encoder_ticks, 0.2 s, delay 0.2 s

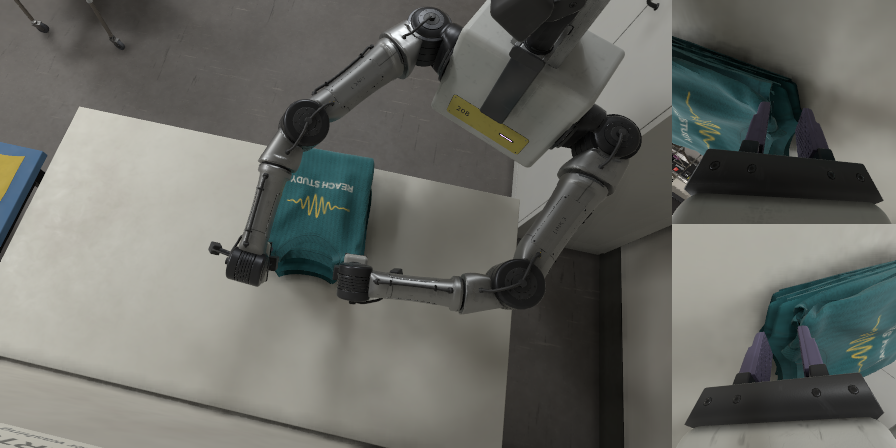R joints 90 17 -114 41 106 -96 -98, 655 -256 100, -32 -18 -93, -81 -46 37, 35. L joints 80 6 -90 66 103 -86 -2, 544 -56 100, -31 -17 -93, 82 45 -36, 35. Torso joints 278. Base. Camera 787 30 1138, -29 -18 -94, -60 80 3
3068,2238,747,2513,3256,960,938,35,2962,2112,1024,2794,3217,1072,2022,35,278,0,0,2048

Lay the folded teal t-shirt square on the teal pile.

3094,2272,770,2574,3250,1005,968,34,2993,2119,1016,2824,3185,1072,2050,35,278,0,0,2048
